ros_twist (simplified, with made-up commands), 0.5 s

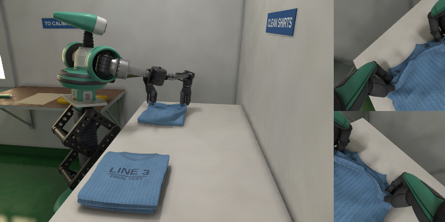R 597 -208 47, -36 -25 -90, 55 72 -42, 1, tips 15 37 126, 21 54 126, 3 52 126, -13 47 122, -28 49 109. L 456 -59 47, -28 -35 -90, -74 -52 43, 0, tips 15 -36 126, 21 -52 126, 5 -51 125, -13 -47 122, -28 -49 109. Base. Camera -531 -1499 589, 58 75 -32, 79 -61 0

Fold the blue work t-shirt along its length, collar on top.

right_twist: {linear: {x: 0.002, y: 0.001, z: -0.003}, angular: {x: 0.03, y: -0.03, z: -0.02}}
right_gripper: {position: 0.000}
right_thumb: {thumb_x: -0.001, thumb_y: -0.008, thumb_z: 0.002}
right_index: {index_x: 0.001, index_y: 0.006, index_z: 0.002}
right_middle: {middle_x: 0.001, middle_y: 0.005, middle_z: 0.002}
right_ring: {ring_x: 0.000, ring_y: 0.005, ring_z: 0.001}
right_little: {little_x: -0.001, little_y: 0.005, little_z: 0.001}
left_twist: {linear: {x: 0.004, y: 0.002, z: -0.002}, angular: {x: 0.03, y: -0.03, z: 0.01}}
left_gripper: {position: 0.000}
left_thumb: {thumb_x: -0.001, thumb_y: 0.009, thumb_z: 0.007}
left_index: {index_x: 0.001, index_y: -0.006, index_z: 0.005}
left_middle: {middle_x: 0.000, middle_y: -0.007, middle_z: 0.004}
left_ring: {ring_x: 0.000, ring_y: -0.005, ring_z: 0.001}
left_little: {little_x: -0.001, little_y: -0.004, little_z: 0.001}
cmd_vel: {linear: {x: 0.000, y: 0.000}, angular: {z: 0.000}}
